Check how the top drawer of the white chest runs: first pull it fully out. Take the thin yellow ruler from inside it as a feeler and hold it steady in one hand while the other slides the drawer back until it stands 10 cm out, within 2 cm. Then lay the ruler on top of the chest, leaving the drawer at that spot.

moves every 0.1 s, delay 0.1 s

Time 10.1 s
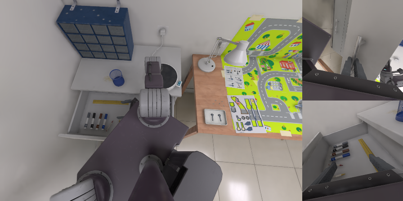C567 R436718324412548509514507599110e487637357 L444725260534555576504418557011e385638193

R481524524505501498500
R489520523504500498500
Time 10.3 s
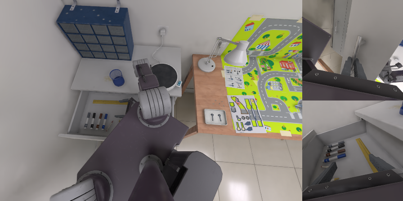C567 R432722327413548511514504599110e482637355 L444725260534555576504418557011e385638193

R494516518502500498500
R497511512
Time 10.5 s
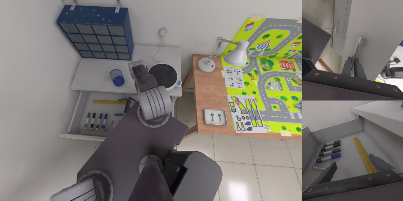C567 R430727332414549512514501599110e478638354 L444725260534555576504418557011e385638193

hold
hold
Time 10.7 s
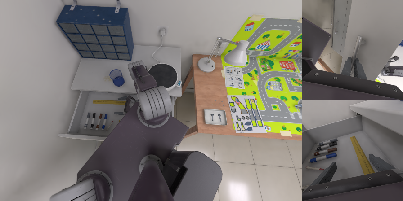C567 R429730335414550512514500599110e478639353 L444725260534555576504418557011e385638193

hold
hold
